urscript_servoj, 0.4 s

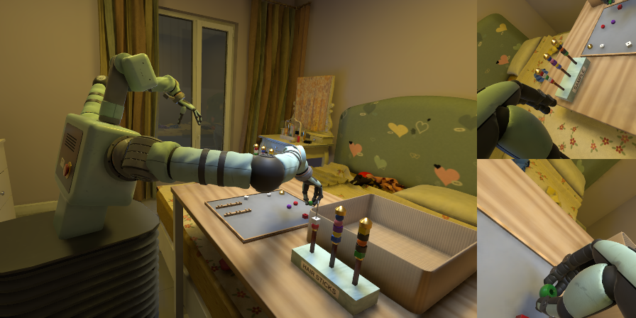R joints 77 74 -59 85 80 -78 82, 664 -394 846, -1 0 -100, 91 -41 -1, 12, tips 13 27 105, 18 52 106, 3 51 105. L joints -15 135 46 96 154 -63 6, 530 241 1077, 0 0 -100, -77 64 0, 81, tips 13 10 103, 18 -89 104, 3 -90 105. Torso joints 137. Base. Camera -140 -858 1209, 66 71 -23, 74 -67 5
servoj([1.3419, 1.2959, -1.0343, 1.4792, 1.3957, -1.3645, 1.4277]) # right
rq_move(216) # right
set_thumb([0.013, 0.027, 0.105]) # right
set_index([0.018, 0.052, 0.106]) # right
set_middle([0.003, 0.051, 0.105]) # right
servoj([-0.2564, 2.3590, 0.7953, 1.6678, 2.6804, -1.1046, 0.1085]) # left
rq_move(0) # left
set_thumb([0.013, 0.010, 0.103]) # left
set_index([0.018, -0.089, 0.104]) # left
set_middle([0.003, -0.090, 0.105]) # left
set_torso([0.137])
set_base([0.000, 0.000, 0.0000])

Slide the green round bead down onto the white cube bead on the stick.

servoj([1.4105, 1.5552, -0.9976, 1.6988, 1.6200, -1.6406, 1.6983]) # right
rq_move(255) # right
set_thumb([0.014, 0.039, 0.101]) # right
set_index([0.017, 0.043, 0.103]) # right
set_middle([0.003, 0.047, 0.103]) # right
servoj([-0.2581, 2.3598, 0.7954, 1.6668, 2.6807, -1.1037, 0.1072]) # left
set_base([0.000, 0.000, 0.0004])
